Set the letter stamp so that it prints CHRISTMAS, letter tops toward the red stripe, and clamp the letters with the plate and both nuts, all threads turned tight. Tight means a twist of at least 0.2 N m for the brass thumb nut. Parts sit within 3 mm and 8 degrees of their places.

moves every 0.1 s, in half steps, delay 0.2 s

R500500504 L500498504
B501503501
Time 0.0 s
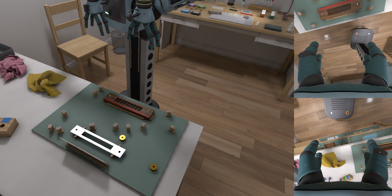C542 R436601497500600500576500435111t519434631i519566631m481566631r481434631e371554537 L497590443500600500424500565112t519566631i519434631m481434631r481566631e560545483

B503509504
B505518508
B507528511
B510536515
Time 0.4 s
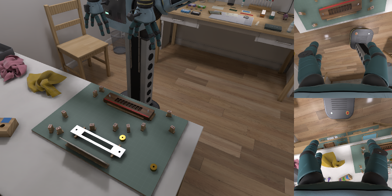C542 R437601496500600500576500436111t519434631i519566631m481566631r481434631e372554535 L498589442500600500424500565112t519566631i519434631m481434631r481566631e562545482

B512543518
B513549521
B514554522
R502498502 B515558524
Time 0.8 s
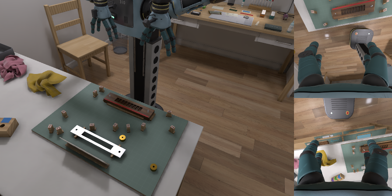C542 R450601479500600500580500440111t519434631i519566631m481566631r481434631e382554518 L514590428500600500421500561112t519566631i519434631m481434631r481566631e574545474

B516560524
B516560525
B515558524
L498498504 B514555523
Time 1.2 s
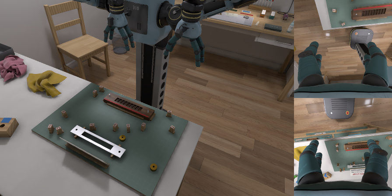C542 R472601456500600500584500445111t519434631i519566631m481566631r481434631e400554491 L539590410500600500416500555112t519566631i519434631m481434631r481566631e594545461

B514551521
B513546520
B511540517
B509532513
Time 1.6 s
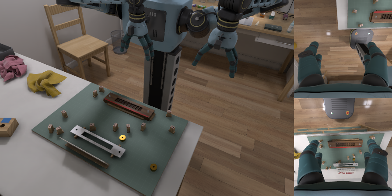C542 R493601437500600500587500451111t519434631i519566631m481566631r481434631e419554466 L563590395500600500413500549112t519566631i519434631m481434631r481566631e615545449

B506523509
B504514506
hold
hold
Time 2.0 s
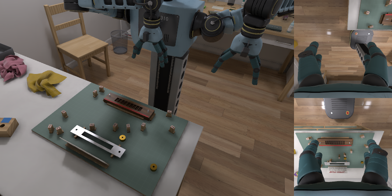C542 R505601426500600500589500455111t519434631i519566631m481566631r481434631e431554451 L577590387500600500411500546112t519566631i519434631m481434631r481566631e628545443

hold
hold
hold
hold
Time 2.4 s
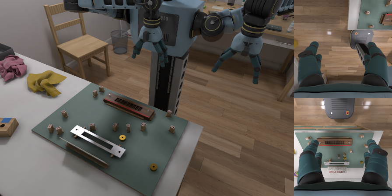C542 R504601427500600500589500455111t519434631i519566631m481566631r481434631e432554450 L576589388500600500411500546112t519566631i519434631m481434631r481566631e629545442

hold
hold
hold
hold
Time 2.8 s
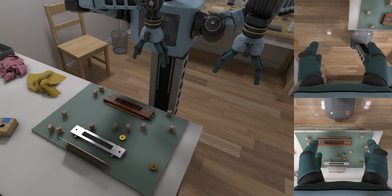C542 R505601426500600500589500455111t519434631i519566631m481566631r481434631e433554450 L577590387500600500411500546112t519566631i519434631m481434631r481566631e629545442

hold
R500502502 L500500502
R500512504e500512500 L500510504e500512498
R498528504e500530500 L498528504e500528498
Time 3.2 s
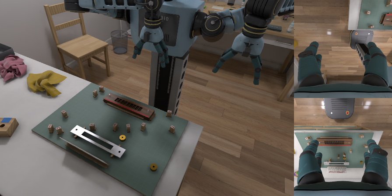C542 R505601426500600500589500455111t519434631i519566631m481566631r481434631e433554450 L577590387500600500411500546112t519566631i519434631m481434631r481566631e629545442

R498542504e500544500 L498542504e500544498
R498548502e500550500 L498548502e500552498
R500542502e502544500 L500540502e500546500
L500524502
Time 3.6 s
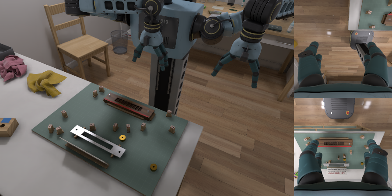C542 R505606426500600500589500455111t519434631i519566631m481566631r481434631e432558450 L577595388500600500411500546112t519566631i519434631m481434631r481566631e629549442

L500510504
hold
hold
hold
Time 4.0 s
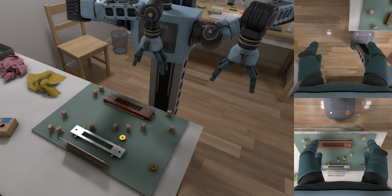C542 R505610426500600500589500455111t519434631i519566631m481566631r481434631e433563450 L577599387500600500411500546112t519566631i519434631m481434631r481566631e629555442

hold
L500500502
L500506500500498504500e506514494
L500518494501496510500e515534489
L499534488505494516500e523560477
L489550483507494522500e526584463
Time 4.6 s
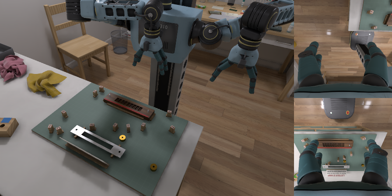C542 R505610426500600500589500455111t519434631i519566631m481566631r481434631e433563450 L577599387499600500411499545112t519566631i519434631m481434631r481566631e630555442

L473564479509496524500e521602445
L449574475511502523500e510610424
L423578476511508517500e493606406
L401574477508516508500e472594388
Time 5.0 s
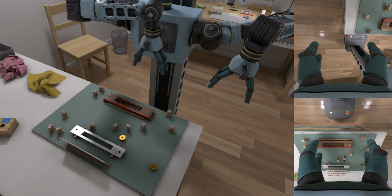C542 R505610426500600500589500455111t519434631i519566631m481566631r481434631e433563450 L575608384486599504410486542112t519566631i519434631m481434631r481566631e634567437

L387564482502522500500e450570383
Re502500500 L385552486496526492500e436544385
Re502500498 L392540491489526483500e429518394
L408528493483526479500e424492410
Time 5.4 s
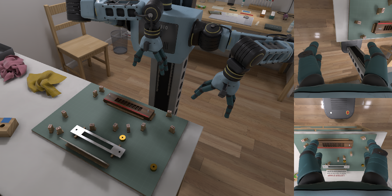C542 R505610426500600500589500455111t519434631i519566631m481566631r481434631e433564450 L559620380482598510415479549112t519566631i519434631m481434631r481566631e630583420

L430518493481522477500e433478429
L450510494483516479500e445472447
L470504495487510485500e464476468
hold
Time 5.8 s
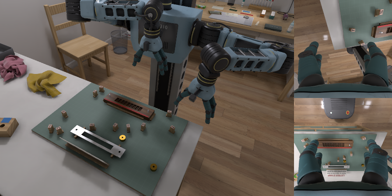C542 R505610426500600500589500455111t519434631i519566631m481566631r481434631e433563450 L545625378495600505421493561112t519566631i519434631m481434631r481566631e619584404

hold
hold
hold
hold
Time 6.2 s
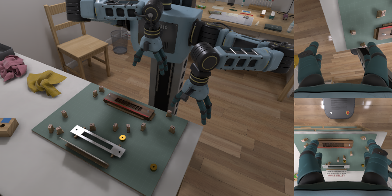C542 R505610426500600500589500455111t519434631i519566631m481566631r481434631e433563450 L543625377500600501423499564112t519566631i519434631m481434631r481566631e615581400

hold
L498498504
L498498506
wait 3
R484508493500494500500t500503500i500497500m500497500r500503500 L496506506t500497500i500504500m500504500r500496500
R465516482500488500500t500512500i500488500m500488500r500512500 L492518508498500498500t500488500i500512500m500512500r500488500
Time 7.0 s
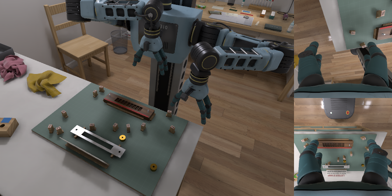C542 R505610426500600500589500455111t519434631i519566631m481566631r481434631e433563450 L542625377499600500423499564112t519566631i519434631m481434631r481566631e615581400

R430532460500476500500 L485540513t500488500i500512500m500512500r500488500
R399546441500464500500t500511500i500489500m500489500r500511500 L477558519t500489500i500511500m500511500r500489500
R374556426500456500500t500511499i500490499m500490499r500510499e434548533 L471572525t500489500i500511500m500511500r500489500
R360560417498452500500t500511500i500489500m500489500r500511500 L469578526t500489500i500511500m500511500r500489500
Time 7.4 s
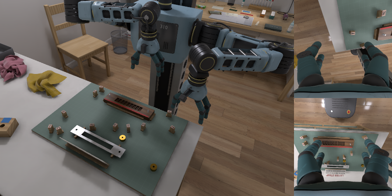C542 R501612423500600500592500460097t519444632i519557632m481557632r481443632e429566451 L542628378500600500423500564098t519556631i519443631m481443631r481557631e614581400

R354562415498450502500t500511500i500489500m500489500r500511500 L469580528t500489500i500511500m500511500r500489500
R352564415498448502500t500512500i500488500m500488500r500512500 L471576527t500489500i500511500m500511500r500489500
R352564415498448502500t500512500i500489500m500489500r500511500 L477562521t500489500i500511500m500511500r500489500
R350564412498448502500t500512500i500489500m500489500r500511500 L483544515t500489500i500511500m500511500r500489500
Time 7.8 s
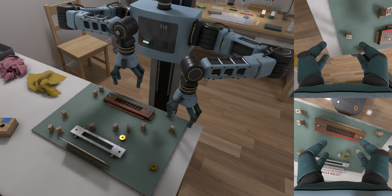C542 R483620412501600501598499481076t519455631i519547631m481547631r481453631e419574456 L537639381501600500423501564076t519545631i519453631m481453631r481547631e611584397

R350562412498448502500t500512500i500488500m500488500r500512500e490534505 L492526510t500488500i500512500m500512500r500488500
R352562413498446502500t500512500i500488500m500488500r500512500e502526494 Lt500488500i500512500m500512500r500488500
R352562413498446502500t500505500i500488500m500488500r500512500 Lt500492500i500512500m500512500r500488500
R352562413496448502500t500505500i500494500m500494500r500506500 L500500504t500494500i500506500m500506500r500494500
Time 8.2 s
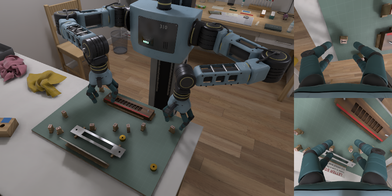C542 R456632395501600501599499514046t519471631i519533631m481533631r481467631e414582459 L534649384501600500423501564047t519530631i519467632m481467632r481533632e608586395

R356562415496450502500t500503500i500494500m500494500r500506500 Li500506500m500506500r500494500
R364560419496452504500t500506499i500492498m500492498r500508498 Lt500494499i500508498m500508498r500492498
R389548434496460504500t500501499i500498499m500498499r500502499 Lt500499499i500502499m500502499r500498499
R420536454496470504500t500500499i500499500m500499500r500501500 Li500501500m500501500r500499500
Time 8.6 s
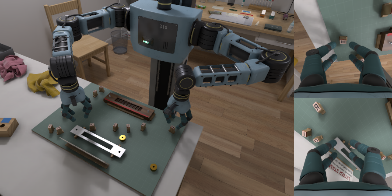C542 R433642380502600501591498542028t519478631i519523631m481523631r481477631e418586455 L533650384500600500423500564028t519521631i519477632m481477632r481523632e609587395

R453520476t500499501 Lt500502500
hold
hold
hold
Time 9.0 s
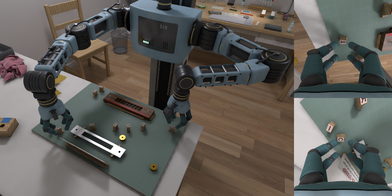C542 R418649371501600501581499558024t519480630i519520631m481520631r481480631e429590447 L533650384500600500423500564024t519520631i519480631m481480631r481520631e609587395

hold
hold
hold
R502498504500500500500
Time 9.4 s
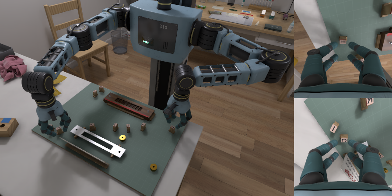C542 R417650371500600500581500559024t519480632i519520631m481520631r481480631e430590446 L533650384500600500423500564024t519520631i519480631m481480631r481520631e609587395

R502498506
R502498508
hold
hold
hold
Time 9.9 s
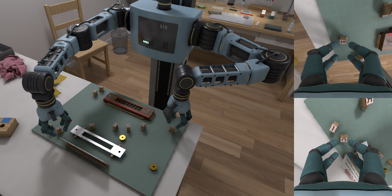C542 R417650371500600500581500559024t519480632i519520631m481520631r481480631e430590447 L533650384500600500423500564024t519520631i519480631m481480631r481520631e609587395

hold
R502512504
R504524506
R504532506500498500500
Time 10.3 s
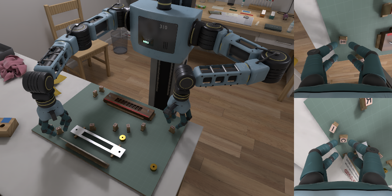C542 R417650371500600500581500559024t519480632i519520631m481520631r481480631e429590447 L533650384500600500423500564024t519520631i519480631m481480631r481520631e609587395

R502532506t500505500i500495500m500495500r500505500
R502524504t500508498i500490497m500490497r500510497
R502514504t500504500i500496500m500496500r500504500
Rt500508497i500489496m500489496r500511496
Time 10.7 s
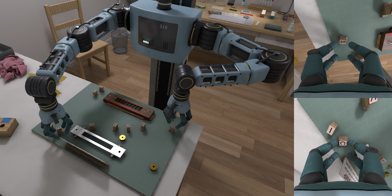C542 R417654371500600500580500560020t519482632i519518631m481518631r481482631e430592447 L533650384500600500423500564024t519520631i519480631m481480631r481520631e609587395

Rt500501500i500499501m500501501r500499501
Rm500502501r500498501
R500498504t500499500
R500488504
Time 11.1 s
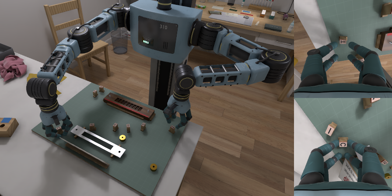C542 R418656371500600500580500560015t519485631i519516631m481511630r481489630e430593447 L533650384500600500423500564024t519520631i519480631m481480631r481520631e609587395

R500474504
R502452506t500501500i500498499
R507434510i500498499
R527426525500494504500e459458526 Le498500496
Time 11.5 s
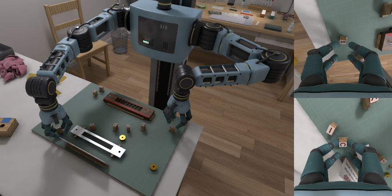C542 R417654371500600500580500560016t519484631i519516632m481515631r481485631e430593447 L533650384500600500423500564024t519520631i519480631m481480631r481520631e609587395

R552432545502488506500t500502500i500498499
R581452570503482510500
R604474591503478512500
R617488602503474514500t500502499i500497499e452482548
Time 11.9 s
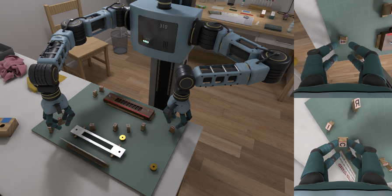C542 R422643375497600500578502563015t519484632i519516631m481515631r481485631e423587451 L533650384500600500423500564024t519520631i519480631m481480631r481520631e609587395

R625496608503472516500e466484536
R627498610503472516500e481482523
R627500610503472516500 Le498494496
R627500608503472514500
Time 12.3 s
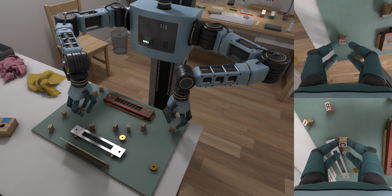C542 R441640390488599499568508573015t519485631i519516631m481515631r481485631e414584459 L533650384500600500423500564024t519520631i519480631m481480631r481520631e609587395

R627500608501472514500
R621504604501472514500i500496499
R609508596501474514500
R582524576501480510500
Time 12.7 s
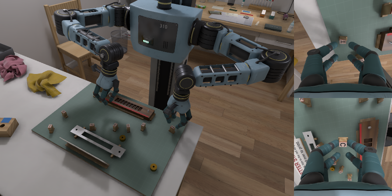C542 R461640407479598497555514582015t519485631i519516631m481515631r481485631e414581460 L533650384500600500423500564024t519520631i519480631m481480631r481520631e608586395

R555538555500486506500t500502499
R526544535
R507540520
R500526510
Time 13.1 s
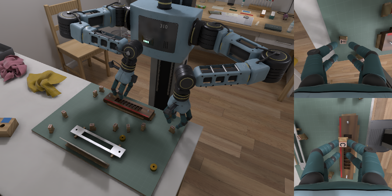C542 R473644419474596494544518588015t519484631i519516631m481515631r481485631e419581455 L534650384500600500423500564024t519520631i519480631m481480631r481520631e608586395

R500514506
hold
Ri500496498
hold
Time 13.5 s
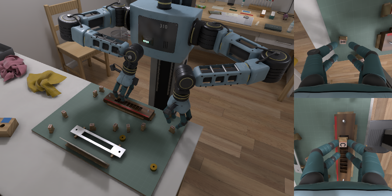C542 R474649420474596494544517588015t519485631i519516631m481515631r481485631e419584454 L533650384500600500423500564024t519520631i519480631m481480631r481520631e608586395

hold
Rt500503500i500496499
hold
R496500500
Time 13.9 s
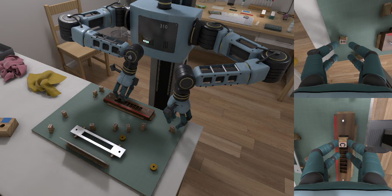C542 R474649420474596494544517588015t519484631i519515631m481515631r481485631e419584454 L533650384500600500423500564024t519520631i519480631m481480631r481520631e608586395

Ri500495499
hold
hold
hold
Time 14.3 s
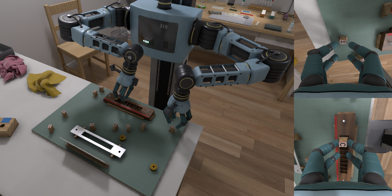C542 R474649420474596494544517588014t519485632i519516631m481515631r481485631e419584454 L533650384500600500423500564024t519520631i519480631m481480631r481520631e608586395

R498504506496498504500
R494508508494498506500
R494512508494498506500
R496510506t500503498
R500508504
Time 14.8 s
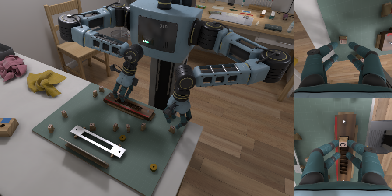C542 R473649420473596492543519588014t519485632i519515631m481515631r481485631e419584454 L533650384500600500423500564024t519520631i519480631m481480631r481520631e608586395

R504506502498500500500i500495498
R504504504496500496500
R502502506495500490500
R496500506497498478500
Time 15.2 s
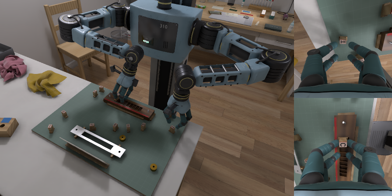C542 R473651421471595491542521588014t519485631i519516631m481515631r481485631e419584454 L533650384500600500423500564024t519520631i519480631m481480631r481520631e608586395

R490500503501500470500
R486500501508500466500
R486502497512500469500t500503500
R490504498511500475500
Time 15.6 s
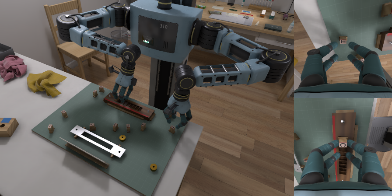C542 R473651421480597489544518588014t519485631i519515631m481515631r481485631e415586458 L533650384500600500423500564024t519520631i519480631m481480631r481520631e608586395

R494504498509500482500t500497500i500501499m500506500r500494500
Rt500496500i500502499
R498500502502498496500t500495499i500502499
R500498502500498498500i500503500
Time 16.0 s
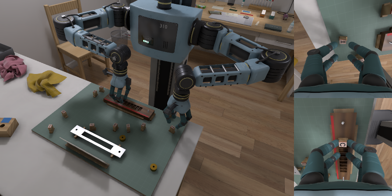C542 R471652421495600495546506589015t519484631i519516631m481516631r481484631e410588464 L533650384500600500423500564024t519520631i519480631m481480631r481520631e608586395

R500494502t500498500i500504501
R500486502
R498474504
R484462509498498496500
